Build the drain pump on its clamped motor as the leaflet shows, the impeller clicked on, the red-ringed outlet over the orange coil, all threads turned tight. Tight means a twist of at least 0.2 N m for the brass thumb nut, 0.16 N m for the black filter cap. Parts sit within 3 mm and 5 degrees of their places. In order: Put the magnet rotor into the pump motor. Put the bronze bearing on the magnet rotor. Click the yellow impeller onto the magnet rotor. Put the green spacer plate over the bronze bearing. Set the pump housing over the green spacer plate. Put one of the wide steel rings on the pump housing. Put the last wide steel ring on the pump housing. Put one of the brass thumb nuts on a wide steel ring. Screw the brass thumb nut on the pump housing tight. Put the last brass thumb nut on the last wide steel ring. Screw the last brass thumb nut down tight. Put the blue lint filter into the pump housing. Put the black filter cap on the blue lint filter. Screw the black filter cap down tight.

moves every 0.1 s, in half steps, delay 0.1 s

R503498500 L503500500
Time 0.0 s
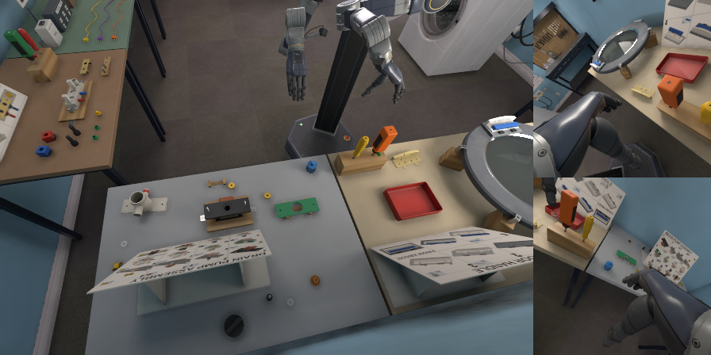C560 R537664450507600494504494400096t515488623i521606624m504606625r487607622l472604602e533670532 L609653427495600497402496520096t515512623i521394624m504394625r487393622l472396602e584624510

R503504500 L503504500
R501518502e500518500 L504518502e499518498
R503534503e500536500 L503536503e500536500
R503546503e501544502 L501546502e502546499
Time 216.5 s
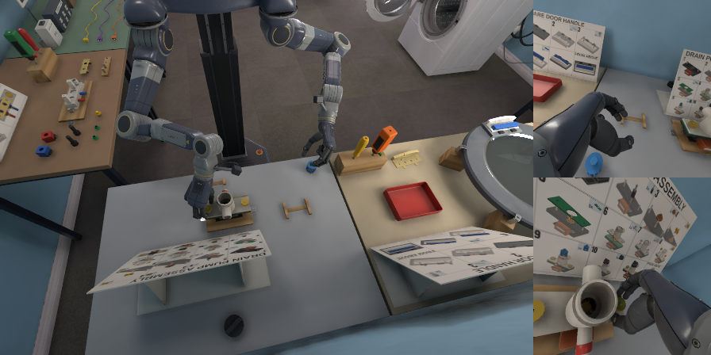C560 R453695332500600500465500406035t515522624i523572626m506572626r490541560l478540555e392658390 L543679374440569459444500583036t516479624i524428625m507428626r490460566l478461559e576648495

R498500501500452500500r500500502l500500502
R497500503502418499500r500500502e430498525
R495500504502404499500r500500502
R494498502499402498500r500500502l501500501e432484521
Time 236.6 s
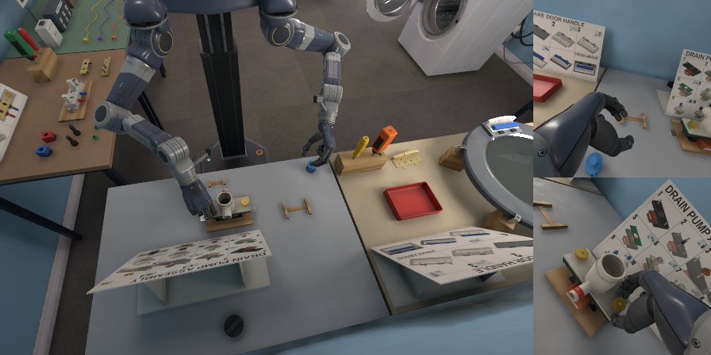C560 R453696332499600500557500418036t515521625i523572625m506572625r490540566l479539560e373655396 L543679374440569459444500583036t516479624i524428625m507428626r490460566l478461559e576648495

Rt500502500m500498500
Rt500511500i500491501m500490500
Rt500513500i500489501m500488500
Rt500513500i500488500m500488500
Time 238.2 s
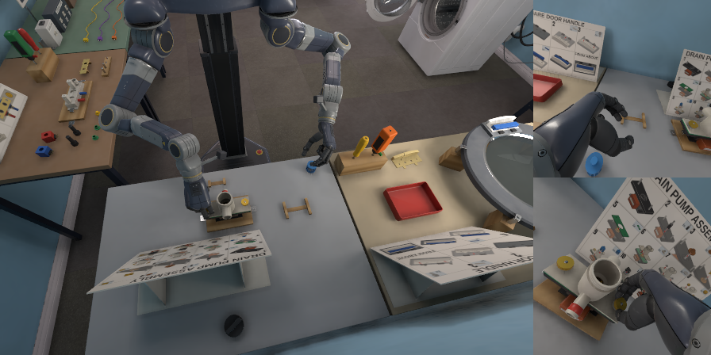C560 R453696333500600501522501402016t509532623i525561624m507564625r491540558l479540553e377657395 L543679374440569459444500583036t516479624i524428625m507428626r490460566l478461559e576648495

R497496500498554501500t514532486l500501499
R500498500500548500500i498487495r500501499l500501499e540498483
R501498502500540500500
R503496503500524500500t517531486i497486495m500487494r500502499l500501499
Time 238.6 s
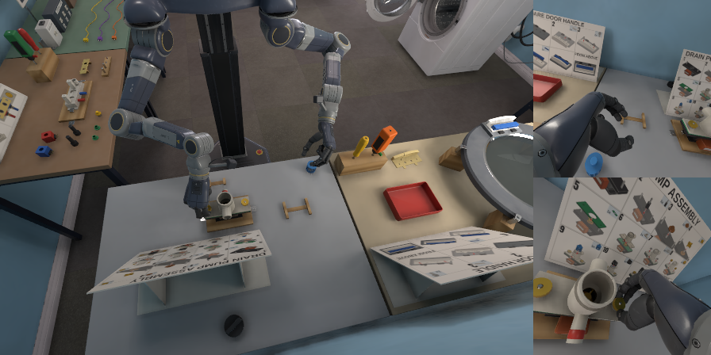C560 R453696332500600500484500401013t507533623i524561625m505561624r490541557l478541552e386658392 L543679374440569459444500583036t516479624i524428625m507428626r490460566l478461559e576648495

R503496500500510500500
hold
Rt520531486i496485494r500501499
R498498501
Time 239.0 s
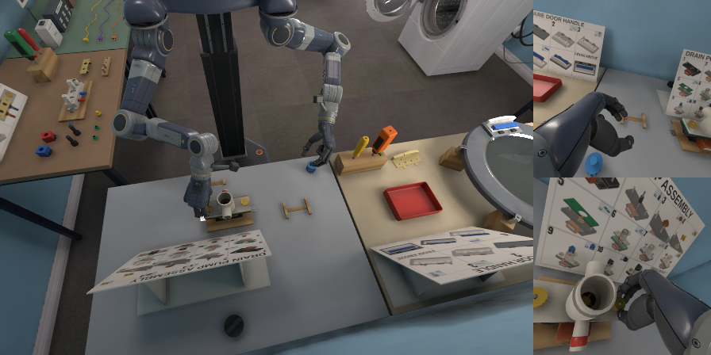C560 R453696332500600500477500403013t507534623i524562625m505561624r490542556l478542551e388658391 L543679374440569459444500583036t516479624i524428625m507428626r490460566l478461559e576648495

hold
Rt521532485i497484494
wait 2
Rt512517495i498491498m500494498
Rt499500500i499500500m500501500
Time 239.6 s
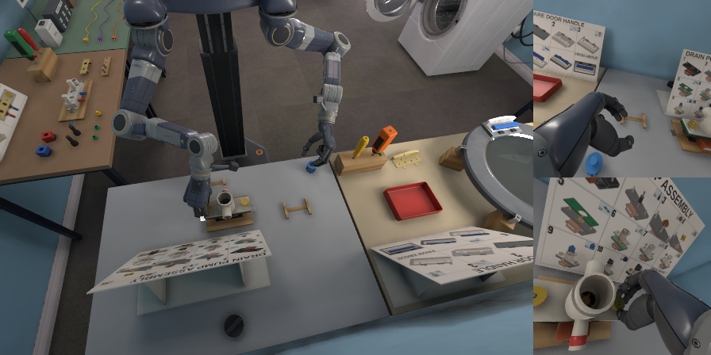C560 R452696332500600500477500403013t508533623i525563625m505560624r490543556l478542551e388658392 L543679374440569459444500583036t516479624i524428625m507428626r490460566l478461559e576648495

Rt499499500i499501500m500502500
R501500502t500498500i499503500m500503500
Rt501497500i500504500m500504500
Rt504491500i500508499m500509500r500499502l500499501
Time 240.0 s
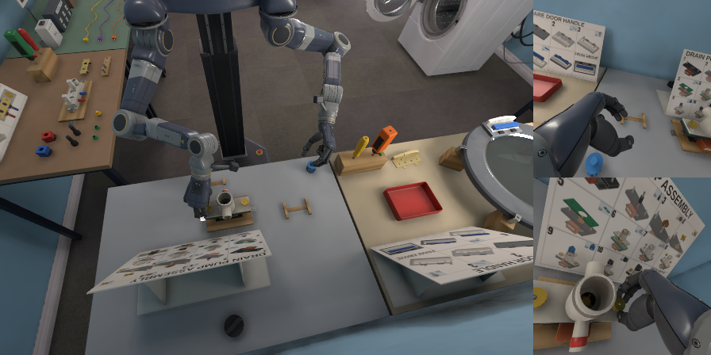C560 R453696332500600500477500403020t506530623i524566625m505563624r490543556l478542551e388658391 L543679374440569459444500583036t516479624i524428625m507428626r490460566l478461559e576648495

Rt507490501i500507500m501510501r500498506l501497503
Rt507493501i499504500m501506501r500499504l500499504
Rt505498501m501502501r500497504l500499503
Rr500499505l500499505
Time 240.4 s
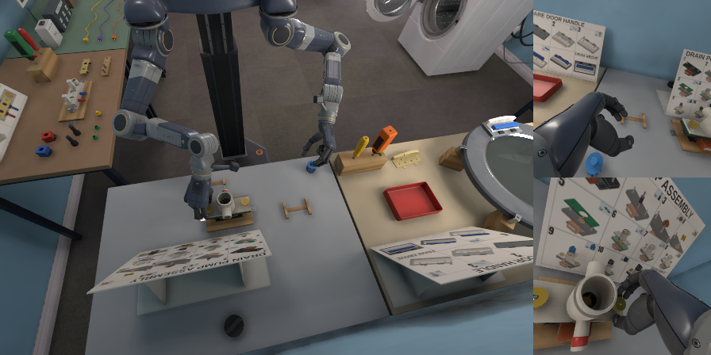C560 R453696332500600500477500403036t514521624i524572625m506572625r490541560l478540554e388658391 L543679374440569459444500583036t516479624i524428625m507428626r490460566l478461559e576648495

hold
Rl501500504
Rr500500502l501500502
Rr500500501
hold
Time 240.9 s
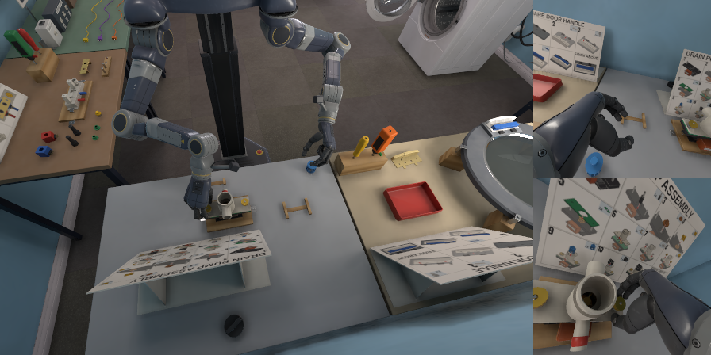C560 R453696332500600500477500403036t514522624i523572625m506572625r490540566l479539560e388658391 L543679374440569459444500583036t516479624i524428625m507428626r490460566l478461559e576648495

hold
hold
R498500501
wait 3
R500498503500468500500
R500498503500436500500
R497498503500424500500e441492519
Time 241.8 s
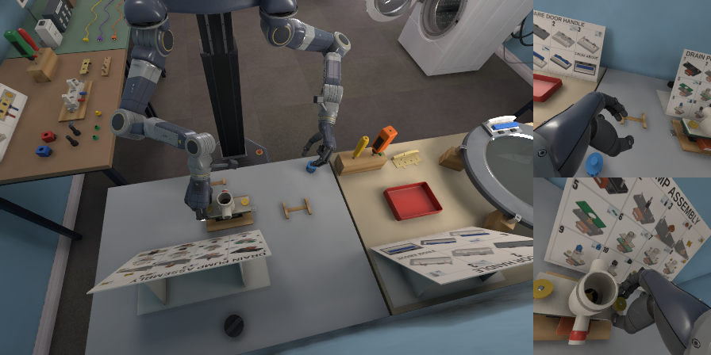C560 R453696332500600501493500400036t514522624i523572625m506572625r490540566l479539560e386658392 L543679374440568459444500583036t516479624i524428625m507428626r490460566l478461559e576648495

R497498503500424500500
R498498501502424499500
R497498500500430497500e463480509
R497498500499456498500
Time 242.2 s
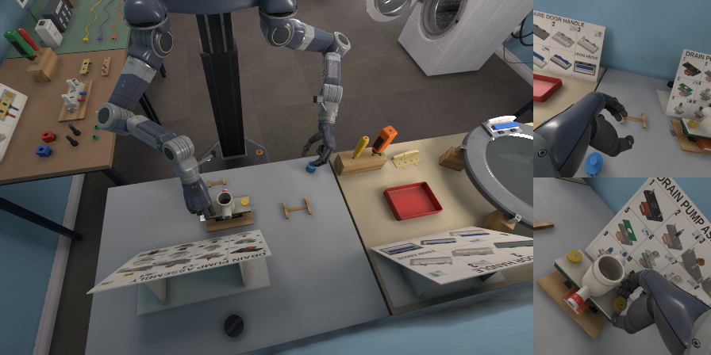C560 R453696333499600501548501412036t514522624i523572625m506572625r490540566l479539560e375656396 L543679374440569459444500583036t516479624i524428625m507428626r490460566l478461559e576648495

hold
hold
Rt501505500i500497500m501496500
Rt501513500i500489500m501488500
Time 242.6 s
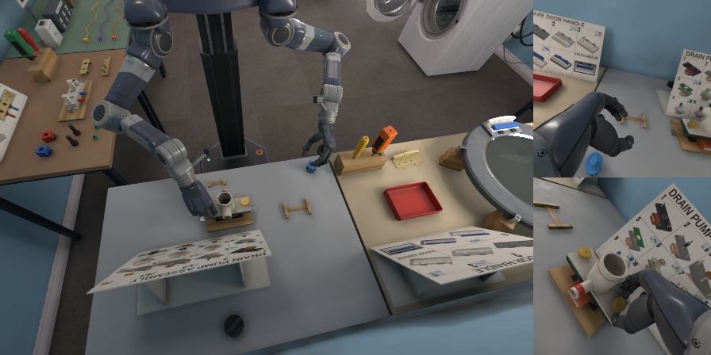C560 R453696332499600500558501419035t514522624i523572625m506572625r490540566l479539560e373654396 L543679374440569459444500583036t516479624i524428625m507428626r490460566l478461559e576648495

Ri500489500m500488500
Rt500510500i500488500m500489500
Rt500507497i500500499m499497497
Rt502520492i499495497m499491494r500500498l500500498
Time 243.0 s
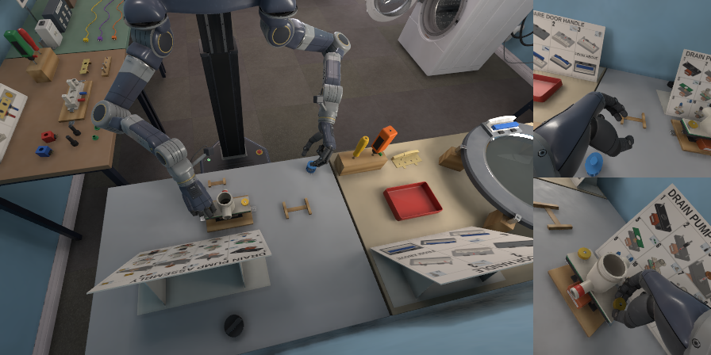C560 R453696332500600500558500419019t515529626i524562626m507564627r490540566l479539560e373654396 L543679374440569459444500583036t516479624i524428625m507428626r490460566l478461559e576648495

Rt504532485i498490494m499486491r500500497
Ri498488495l501500497
R500496500499502498500t503531487i498487496m499483493r500500497
R500496500499514498500t503530487r500500497l501501497
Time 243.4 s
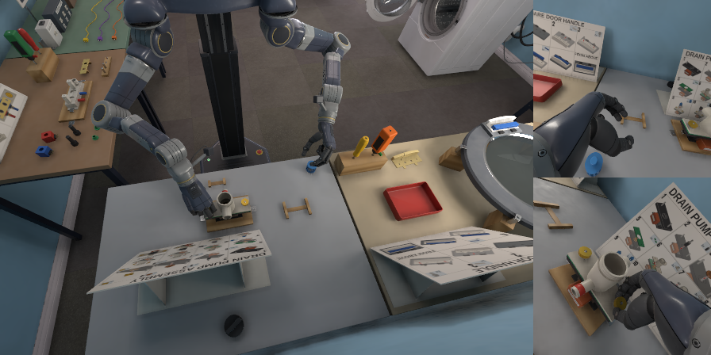C560 R453696333499600500558501419016t516532624i524562624m506564625r490540563l479539557e373654396 L543679374440569459444500583036t516479624i524428625m507428626r490460566l478461559e576648495

R500496500500528500500m500483493r500500497
R500496500500540500500i497487495r500500497l500500498
R500496500500548500500r500500497l500500498
R500498500500554500500e531506488
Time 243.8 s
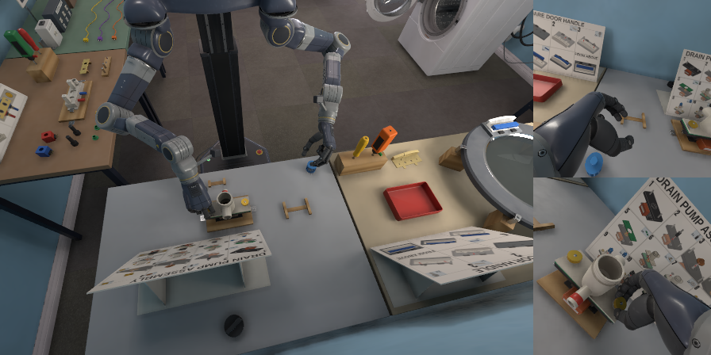C560 R453696333500600501538501408016t512532624i524561624m506564625r491540559l479539554e375656396 L543679374440569459444500583036t516479624i524428625m507428626r490460566l478461559e576648495

R499498498498558501500t509531486r500501498l500501498
R497496500498556501500
R494496499500552500500t514531487m499482492
R498496501500544500500t516531487m498482492r499501499l500501499
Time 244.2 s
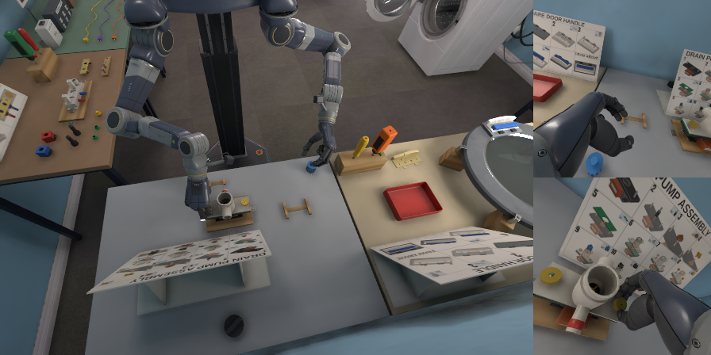C560 R453696332500600500499500400015t507533623i524561624m507564625r491540557l479540552e382658394 L543679374440569459444500583036t516479624i524428625m507428626r490460566l478461559e576648495

R498496501500536500500e532494482
R500496503500522500500t518531486r499501499
hold
Rt519531486i497486495m500486493r500502499
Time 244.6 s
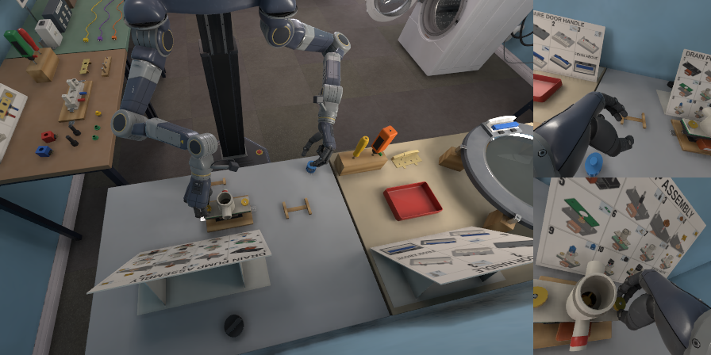C560 R453696332500600500477500403013t506534623i524562624m505561624r490541556l478541551e388658391 L543679374440569459444500583036t516479624i524428625m507428626r490460566l478461559e576648495

hold
Rt515524491i497489496m500490495r500501500
Rt505508498i499496499m500496499r500499500
Rt500499500i500501500m500501500
Rt500498500i500502500m500502500
Rt501497500i500504500m500503500
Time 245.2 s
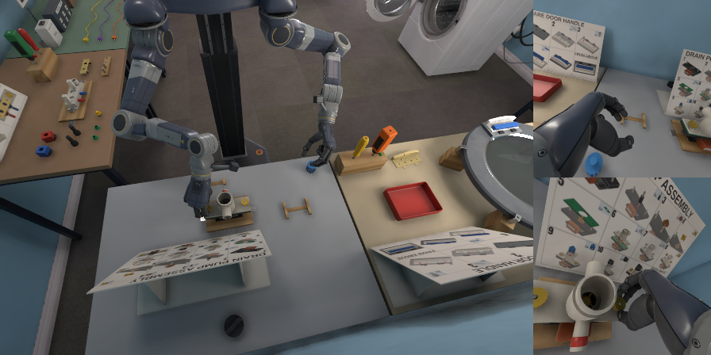C560 R453696332500600500477500403017t505532623i525563625m505563625r490542556l478541551e388658391 L543679374440569459444500583036t516479624i524428625m507428626r490460566l478461559e576648495

Rt501497500i500504500m500504500
Rt506490501i500509501m500509500r500499502l500500503
Rt507492501i499506501m501509500r500499506l500499503
Rt507494501i499503500m501505500r500499505l501498506
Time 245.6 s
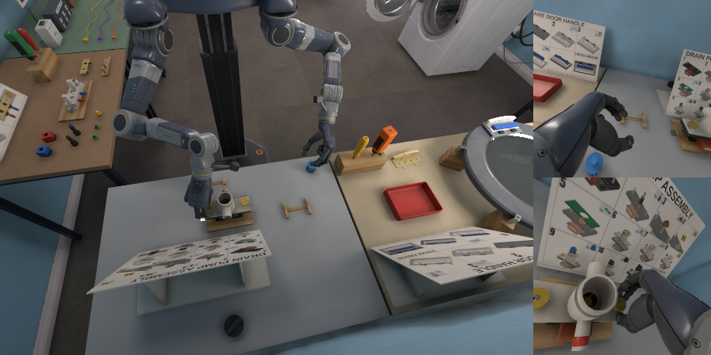C560 R454696332500600500477500403034t510523624i524572626m505572625r490541558l478541553e388658391 L543679374440569459444500583036t516479624i524428625m507428626r490460566l478461559e576648495

Rt504499500
Rt502500500m501499500r500501504l500500503
Rl500500502
Rm500499500l500500502
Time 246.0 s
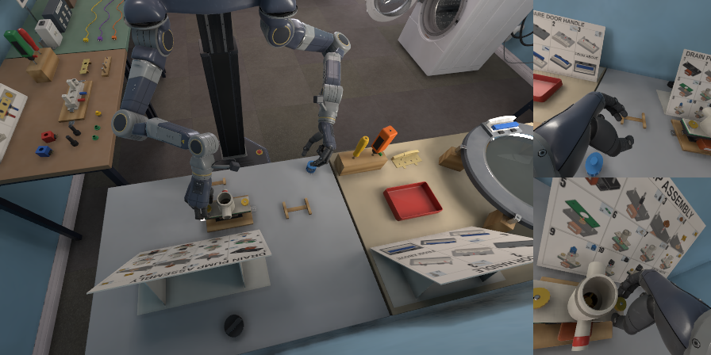C560 R453696332500600500477500403035t514522624i524571625m506573625r490541563l479540557e388658391 L543679374440569459444500583036t516479624i524428625m507428626r490460566l478461559e576648495

R498500501r500500502
hold
Rr500499501
Lt499503501i499495502m499504498
Lt499513502i497484502m498517487
Lt500525500i496475500m499527469
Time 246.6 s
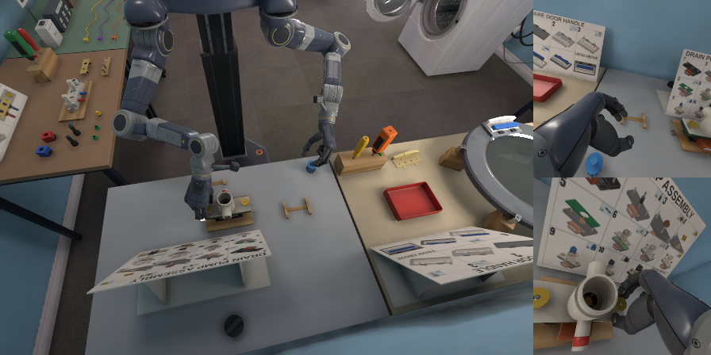C560 R453696332500600500477500403035t514522624i524571625m506572625r490540566l479539559e388658391 L543679374440569459444500583037t515479625i524426626m506429625r490460566l478461559e576648495

Lt500528498i495474497m500523460
Lt500521497i494482496m501511468
Lm501502480
hold
